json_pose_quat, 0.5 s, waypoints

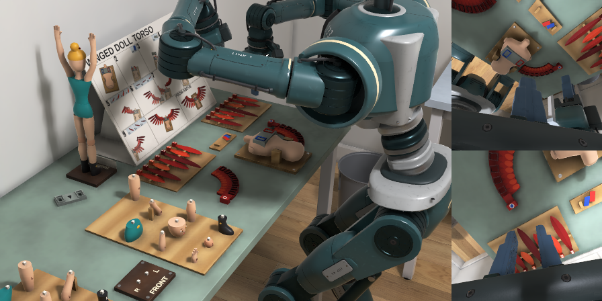R 378 -141 119, 0 -4 -100, 32 95 -4, 27. L 400 11 228, -34 -19 -92, 49 -87 0, 0. Base. Camera -338 1396 909, 41 -76 -50, -88 -47 1
{"right": {"position": [0.378, -0.141, 0.119], "rotation": [0.001, 0.160, 0.987, -0.019], "gripper": 0.027}, "left": {"position": [0.400, 0.011, 0.228], "rotation": [0.050, 0.948, 0.250, -0.191], "gripper": 0.000}, "base": [0.000, 0.000, 0.000]}

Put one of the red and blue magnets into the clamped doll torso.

{"right": {"position": [0.394, -0.092, 0.091], "rotation": [0.005, -0.126, 0.992, -0.030]}, "left": {"position": [0.352, 0.043, 0.174], "rotation": [0.171, 0.824, 0.430, -0.326], "gripper": 0.001}}
